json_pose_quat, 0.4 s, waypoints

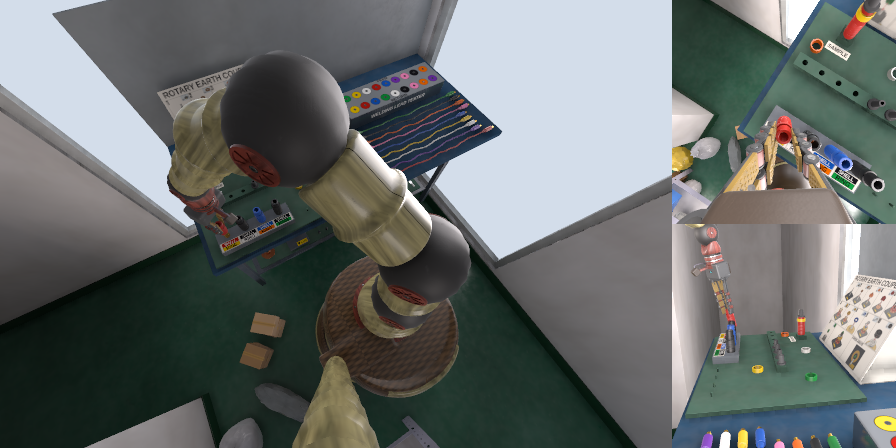R 496 328 1011, 17 14 -98, 58 -82 -1, 23. Camera 28 166 1736, 36 -20 -91, -48 -88 0
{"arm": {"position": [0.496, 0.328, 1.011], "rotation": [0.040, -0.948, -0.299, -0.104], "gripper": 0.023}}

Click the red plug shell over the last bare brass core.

{"arm": {"position": [0.511, 0.338, 1.007], "rotation": [0.011, -0.954, -0.300, -0.011], "gripper": 0.014}}
